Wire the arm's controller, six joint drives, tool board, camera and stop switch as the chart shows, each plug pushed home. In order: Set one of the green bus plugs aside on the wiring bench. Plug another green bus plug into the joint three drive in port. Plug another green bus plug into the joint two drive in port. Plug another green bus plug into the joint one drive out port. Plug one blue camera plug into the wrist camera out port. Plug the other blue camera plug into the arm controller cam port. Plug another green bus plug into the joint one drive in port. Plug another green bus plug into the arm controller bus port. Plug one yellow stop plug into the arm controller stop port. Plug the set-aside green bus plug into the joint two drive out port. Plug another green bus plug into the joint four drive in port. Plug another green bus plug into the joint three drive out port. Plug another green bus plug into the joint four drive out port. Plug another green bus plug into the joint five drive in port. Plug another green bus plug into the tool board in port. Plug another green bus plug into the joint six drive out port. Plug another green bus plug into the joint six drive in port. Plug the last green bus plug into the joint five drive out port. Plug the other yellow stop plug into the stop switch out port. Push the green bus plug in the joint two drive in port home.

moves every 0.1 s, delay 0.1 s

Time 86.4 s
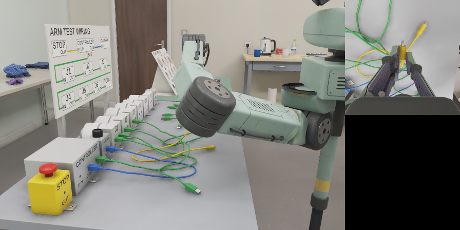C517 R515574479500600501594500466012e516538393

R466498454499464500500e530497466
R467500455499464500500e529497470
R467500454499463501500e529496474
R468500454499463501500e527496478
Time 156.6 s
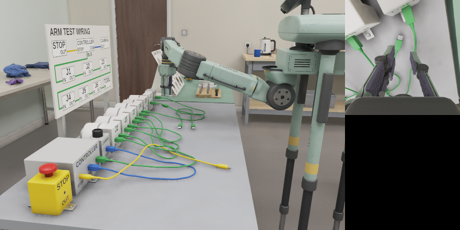C517 R493582629499600500561500579030e518535543

R500504490500509499500
hold
R500500500
hold
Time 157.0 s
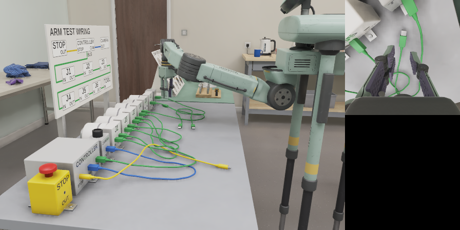C517 R493582626500600500567500574030e518537540

R500502500499500500500
R499508501499504500500
R497516503500507500500
R497523503500509500500
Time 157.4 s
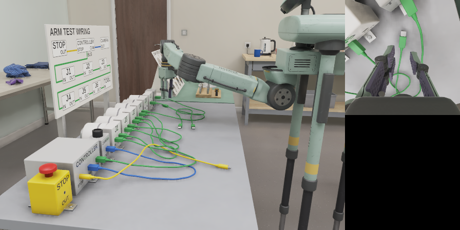C517 R493585627500600500570500572030e518537541

R498526502500508500500
R499522502500505500500e498509499
R499516500
R500508500
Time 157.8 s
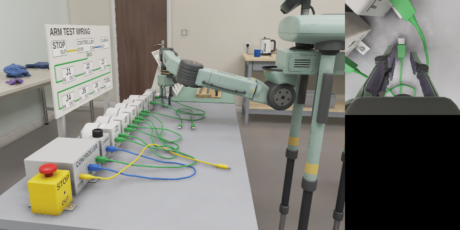C517 R492594628500600499576500565030e516543541

hold
hold
R500499500500500500470
hold
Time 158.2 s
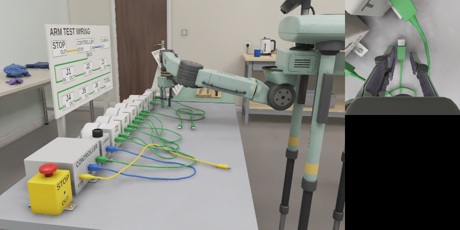C517 R492595628500600500576500565030e516543541

hold
hold
hold
hold
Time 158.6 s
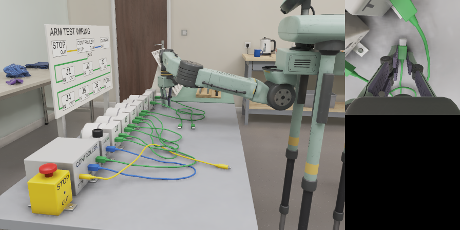C517 R492595628500600500576500565015e516543541

hold
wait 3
R499500499
hold
hold
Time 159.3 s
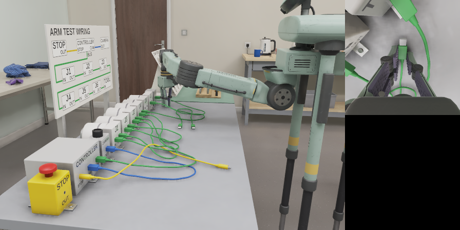C517 R492595627500600500576500565015e516543541

hold
R502492499
R504484496500499500500
R511475487500493500500
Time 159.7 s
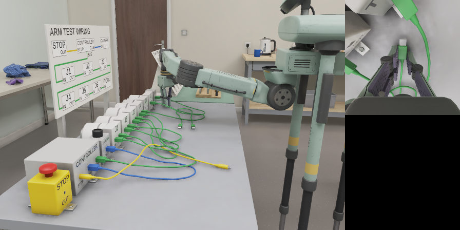C517 R492593627500600500576500565015e516543541

R517474477500486500500
R516477465500479500500e508482464
R510484456500475499500e511483457
R500492450500472499500e512489454
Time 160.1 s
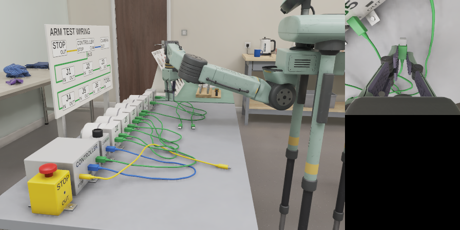C517 R498583614499600500556500583015e520535527

R490499449499471499500e512496456
R480504456499473499500e510499467
R472508464499476499500e507502477
R468510480500484500500e501504493
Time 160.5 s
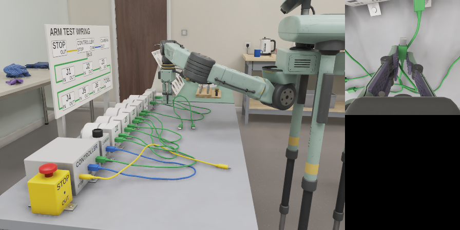C517 R493583597500600500525500597015e523534514

R470510495500491500500e496505505
R477507502
R484504502
R491501501
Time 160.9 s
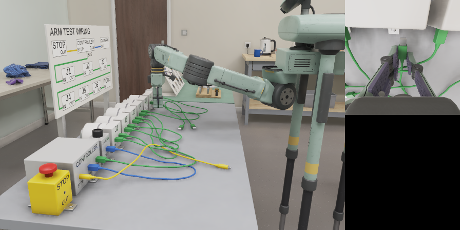C517 R481587594501600500513500599015e522536515

R496500501500500501500
hold
hold
R498500501500500501500
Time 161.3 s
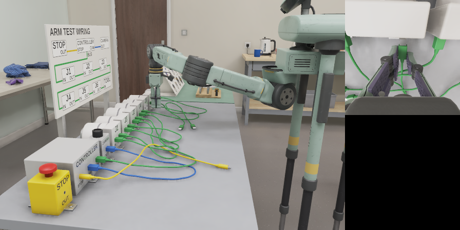C517 R480587595500600500513500599015e522537515

R495500501
R493500502
R493500501
R494500501
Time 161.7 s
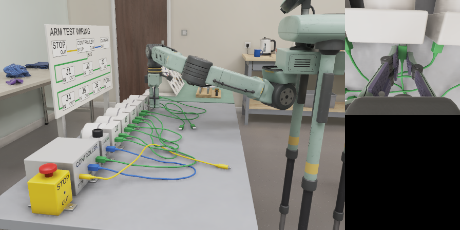C517 R478587595499600500513500599015e521537516

R493500501
R492500501
R489500502
R489500502
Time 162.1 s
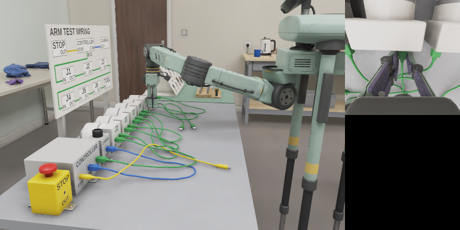C517 R476587595500600499513501599015e521537518

R488500502
hold
hold
R495501501
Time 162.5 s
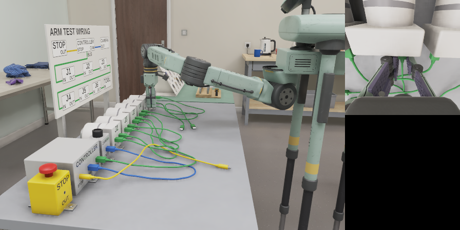C517 R475587596501600499513501599015e520538520

R498501500
R500501500
R501500500
hold
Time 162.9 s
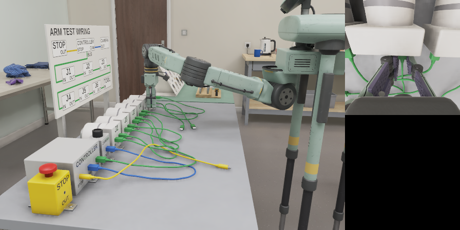C517 R475587596500600500513500599015e520538519

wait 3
R501500500
hold
hold
R502500500500500500515
hold
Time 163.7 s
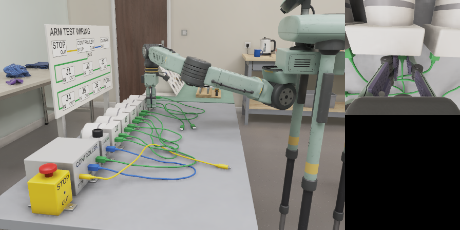C517 R475587596499600500513500599015e520538518

hold
hold
hold
hold
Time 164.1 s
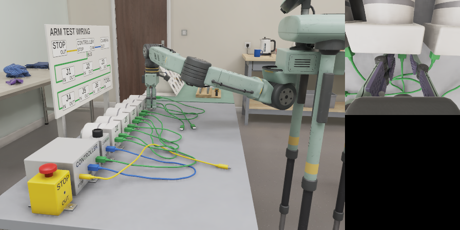C517 R475587596499600500513500599030e520538518

R501495500e502494500
R504487499e504490499
R513479496500499500500e507487493
R526475492500497500500e511485484
R533476481500489500500e516483473
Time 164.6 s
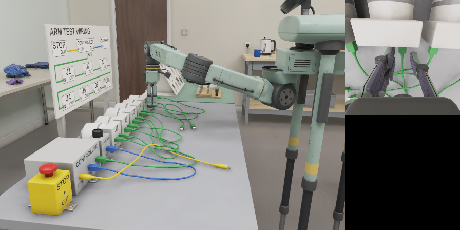C517 R477583595499600500512500599030e522534517

R533483467500478500500e522484462
R530491455500466499500e528485454
R526496451500459499500e526498453
R524498449500454499500e528502453
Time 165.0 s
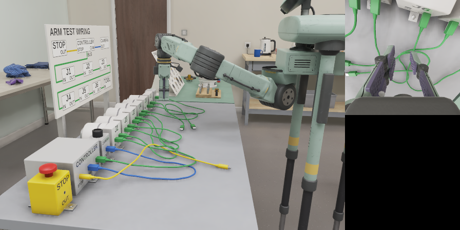C517 R491575583498600500484500599030e531528503

R522501450500452498500e533497457
R523504451500452498500e533502459
R523507451500453499500e534508459
R521511454500458499500
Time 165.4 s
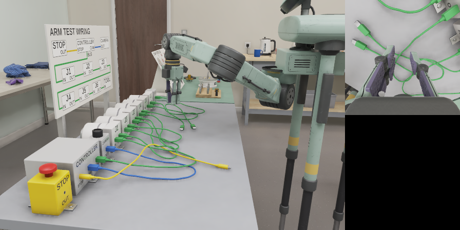C517 R500575563499600500426500568030e544528484

R519514459500466499500
R516514467500475499500
R511512476500484499500
R506508485500491499500
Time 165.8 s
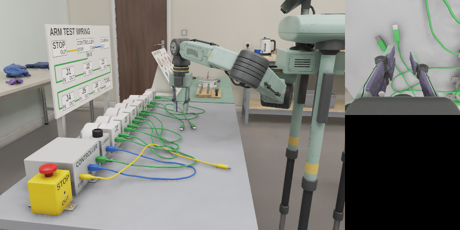C517 R509581545500600500402500521030e560531469

R503504494
hold
hold
hold
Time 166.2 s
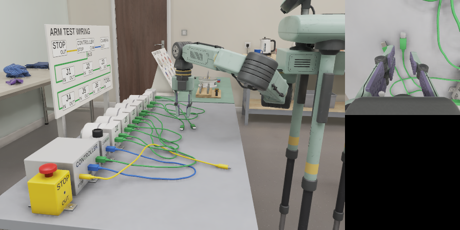C517 R510582542500600500401500516030e562531468

hold
hold
R499500500
hold
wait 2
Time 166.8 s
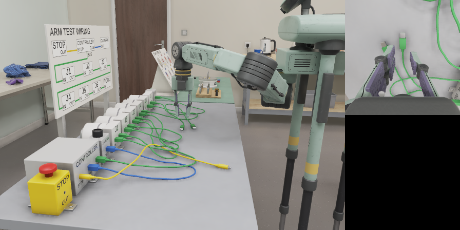C517 R510582542500600500401500516030e561531468

R500508499
R499517499
R499524500e499507498
R499525500
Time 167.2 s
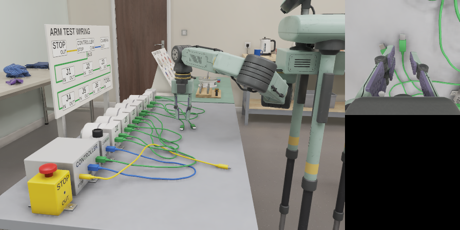C517 R510588542501600500401501516030e561533468

R500522500500499501500
R500516500
R500508500
hold
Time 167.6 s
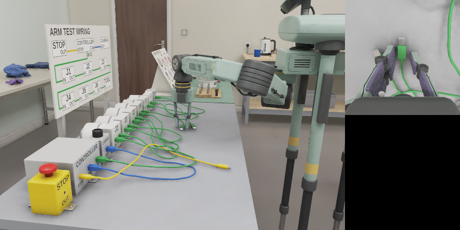C517 R510595542500600500401500515030e561536467

hold
R500500500500500500470
hold
R500500500
hold
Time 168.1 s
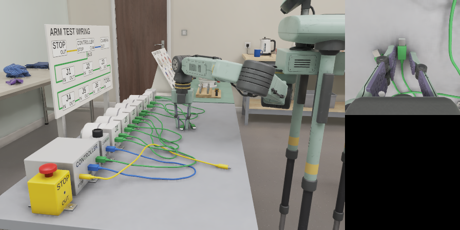C517 R510595542500600500401500515023e561536467

hold
hold
hold
hold
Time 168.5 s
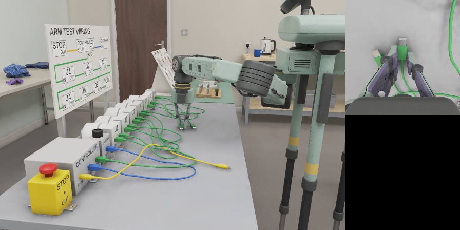C517 R510595542500600500401500515015e561536467

hold
hold
R500492500500501500500
R500483501500504500500
R500478504499514500500
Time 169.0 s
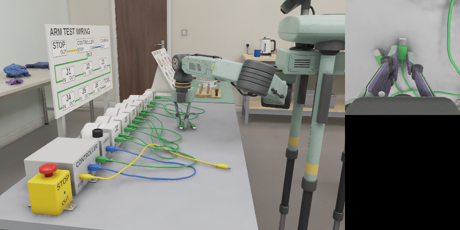C517 R510593542500600500401500516015e561536467

R499477507499525500500
R499478509500532499500e490500506
R500481509500535499500
R499484511500536500500
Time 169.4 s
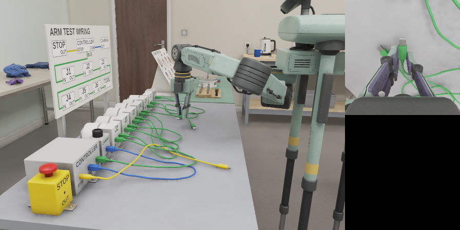C517 R509584545500600500414500550015e558535469

R499487513500537500500
R499490515500537500500
R499492517500537500500e482507511
R499494518500537500500e486496513
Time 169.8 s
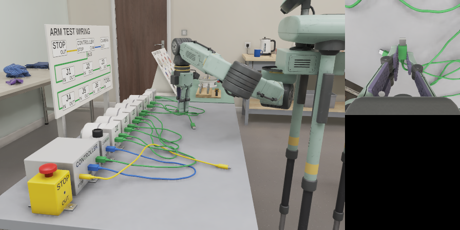C517 R509579550500600500450500587015e552538472

R498496519500535500500e490489513
R499497518500531500500e488494513
R499498518500527500500e485502513
R499500516500520500500e486505511
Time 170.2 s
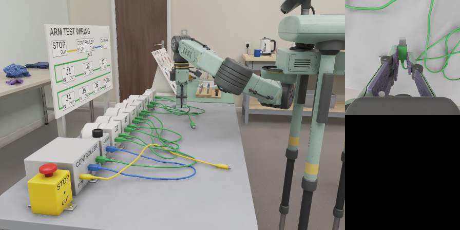C517 R509577558500600499496501600015e546536478

R499500513500515500500e489504510
R500500508e494501506
R500500503501503500500
hold
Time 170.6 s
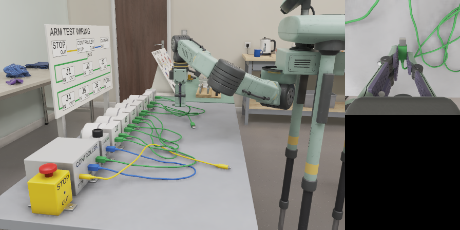C517 R508577562500600499514501599015e541538481

hold
hold
B500495500
B500485500
B500475500
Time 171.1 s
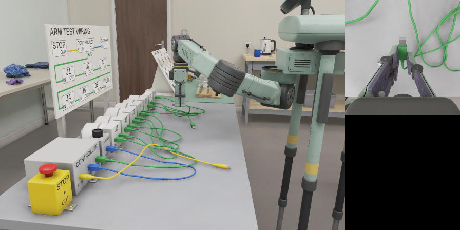C517 R508577563500600500515500599015e542538482

R500500502499500500500 B500469500
B500468500
B500471501
B500479501
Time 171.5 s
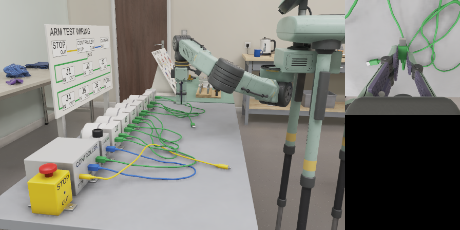C517 R510577574500600500515500599015e543538493

B500490500
hold
R500500499
hold
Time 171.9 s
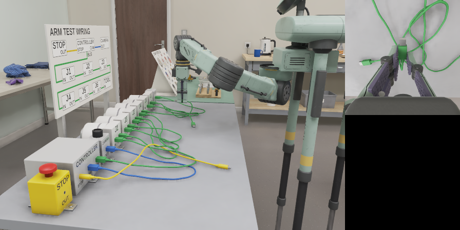C517 R511577580500600500514500599015e544538499

hold
hold
R491500501
R479500504
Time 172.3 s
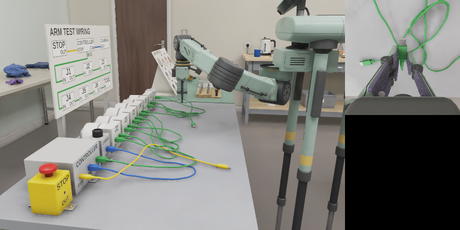C517 R511577579500600500514500599015e544538498

R465501506
R456503508e482501521
R450504509e481501524
R448506509e481503525
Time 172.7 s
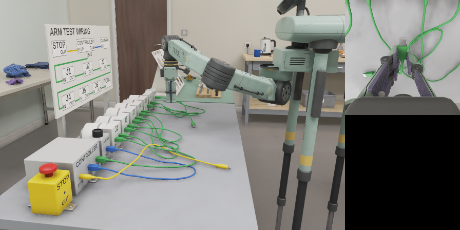C517 R496578582501600500514500599015e539539504

R457514507e484507520
R470520505
R483521503
R492517502
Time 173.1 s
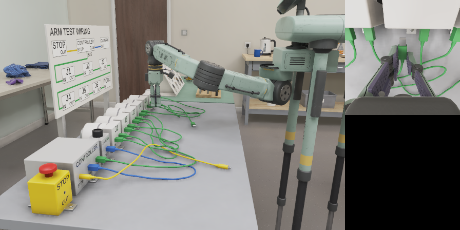C517 R479585585501600500514500599015e531542513

R497510501
hold
hold
hold
R498500500
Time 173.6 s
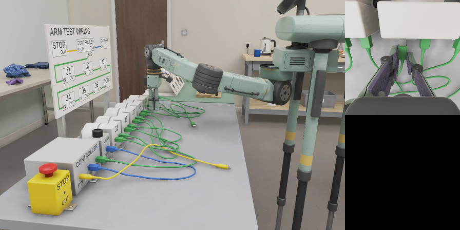C517 R479587585500600500514500599015e531544513

R495500500500500501500
R494500501
R493500501
R494500501
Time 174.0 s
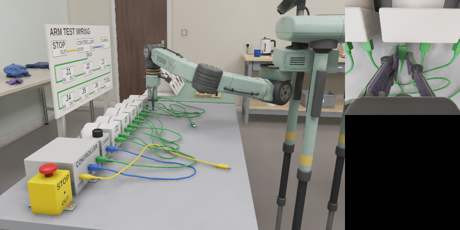C517 R477587585499600500514500599015e530544514

R494500501
R492500502
R489500502
R489500502
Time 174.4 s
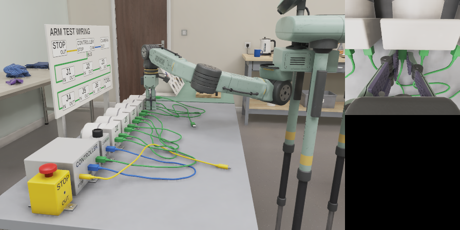C517 R474587586500600500515500599015e529544517

R489501502
R492501502
R493501501
R496501501
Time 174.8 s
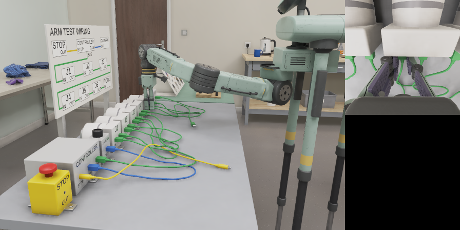C517 R473587586501600499515501599015e528544518

R498501500e503497496
R500501500
R501501500
hold
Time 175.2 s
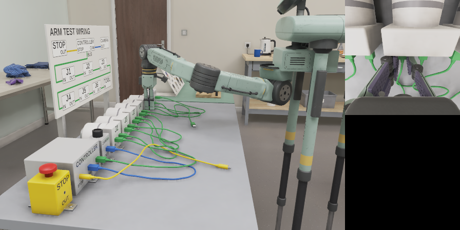C517 R473587586500600500514500599015e529543517

R501500500
hold
hold
R501500500500500500515
hold
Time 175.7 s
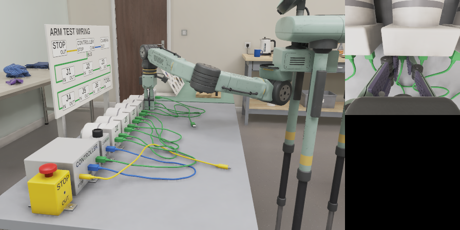C517 R473587586499600500514500599015e529543516

hold
hold
hold
hold
R502495500
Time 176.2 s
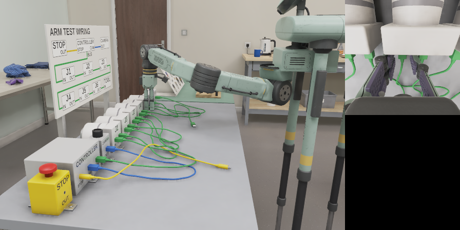C517 R473587586499600500514500599030e529543516

R505487499
R515479496500499500500
R529474492500495500500e514485484
R539477485500484500500e522482475
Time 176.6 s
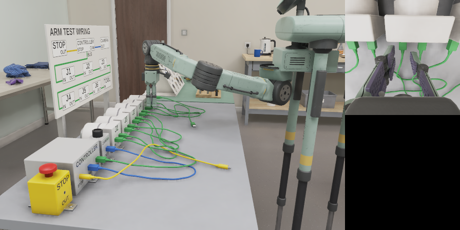C517 R480580584499600500512500599030e532540513

R541484477500468500500e528483469
R539492471500456499500e532485467
R536496470501450499500e534485468
R533499471501448499500e535485471
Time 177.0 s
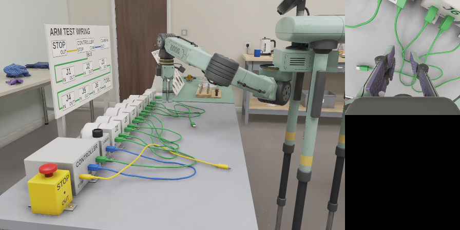C517 R494575575498600499466500594030e541534503

R531501473500449499500e536484475
R531504473500449498500e539483477
R532506473501449499500e536497475
R531509473501452499500e535505474
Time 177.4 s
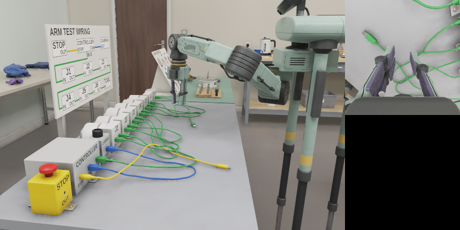C517 R507576564499600499413500548030e557528492

R530513474501457499500
R525514478500466499500
R520512482500476499500
R513509488500486499500
